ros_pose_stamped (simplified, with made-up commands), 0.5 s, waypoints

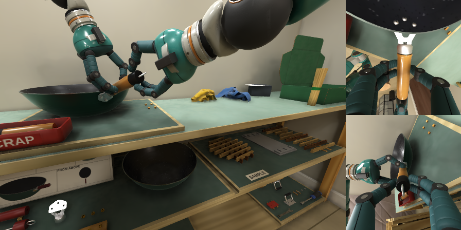R 433 266 932, 17 93 -32, 23 -35 -91, 25, tips 0 -24 146, 12 19 146, -12 19 146. L 447 356 907, 20 -36 -91, 96 -10 25, 21, tips 0 20 145, 12 -18 146, -12 -18 146. Base. Camera 177 44 944, 85 44 -30, 46 -89 0
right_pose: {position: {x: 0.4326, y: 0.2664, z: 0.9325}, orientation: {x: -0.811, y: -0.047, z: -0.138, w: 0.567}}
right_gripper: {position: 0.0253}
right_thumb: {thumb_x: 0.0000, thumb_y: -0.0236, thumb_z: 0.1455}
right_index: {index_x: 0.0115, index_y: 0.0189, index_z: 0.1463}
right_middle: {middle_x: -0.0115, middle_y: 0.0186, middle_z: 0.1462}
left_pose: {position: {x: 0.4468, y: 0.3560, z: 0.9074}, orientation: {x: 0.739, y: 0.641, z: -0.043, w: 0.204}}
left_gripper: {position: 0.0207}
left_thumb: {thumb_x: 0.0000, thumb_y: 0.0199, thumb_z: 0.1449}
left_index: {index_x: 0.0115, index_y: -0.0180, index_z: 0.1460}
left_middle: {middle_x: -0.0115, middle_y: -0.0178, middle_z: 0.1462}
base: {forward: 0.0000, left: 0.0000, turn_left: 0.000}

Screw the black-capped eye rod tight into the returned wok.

right_pose: {position: {x: 0.4331, y: 0.2651, z: 0.9323}, orientation: {x: -0.814, y: 0.002, z: -0.105, w: 0.572}}
right_gripper: {position: 0.0153}
right_thumb: {thumb_x: 0.0000, thumb_y: -0.0171, thumb_z: 0.1436}
right_index: {index_x: 0.0115, index_y: 0.0126, index_z: 0.1463}
right_middle: {middle_x: -0.0115, middle_y: 0.0125, middle_z: 0.1456}
left_pose: {position: {x: 0.4470, y: 0.3554, z: 0.9074}, orientation: {x: 0.739, y: 0.641, z: -0.043, w: 0.203}}
left_gripper: {position: 0.0061}
left_thumb: {thumb_x: 0.0000, thumb_y: -0.0155, thumb_z: 0.1249}
left_index: {index_x: 0.0115, index_y: 0.0110, index_z: 0.1319}
left_middle: {middle_x: -0.0115, middle_y: 0.0146, middle_z: 0.1293}
base: {forward: 0.0001, left: -0.0001, turn_left: 0.000}
